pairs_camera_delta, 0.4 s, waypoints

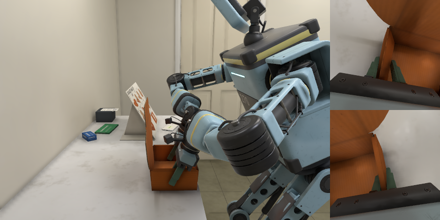R 23 202 1065, -48 86 19, 0 -22 98, 9. L 26 236 848, -43 87 23, -1 -26 97, 32. Base. Camera 1223, -1 -97 -23

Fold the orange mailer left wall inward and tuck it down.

R: position x=+0 y=+4 z=-1 rotation rx=-0.7 ry=+0.1 rz=+0.9 grip=-9 | L: position x=-2 y=+11 z=-10 rotation rx=-1.3 ry=-0.9 rz=+4.0 grip=-32 | base forward=+0 left=+0 turn_left=+0.0
